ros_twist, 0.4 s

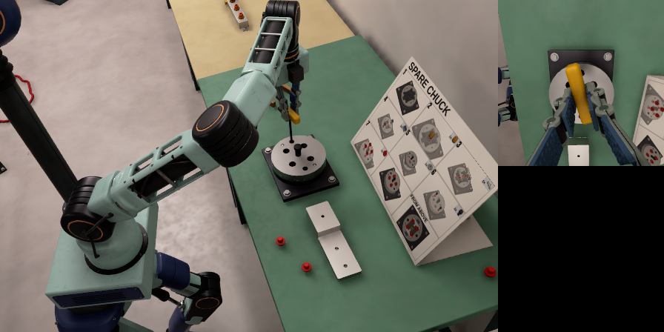R 478 310 177, 0 1 -100, 89 46 0, 17. Base. Camera 416 -611 1015, -5 66 -75, 99 -6 -12

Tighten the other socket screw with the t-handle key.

twist: {linear: {x: -0.006, y: 0.001, z: 0.000}, angular: {x: 0.02, y: 0.03, z: -2.05}}
gripper: {position: 0.000}
cmd_vel: {linear: {x: 0.000, y: 0.000}, angular: {z: 0.000}}
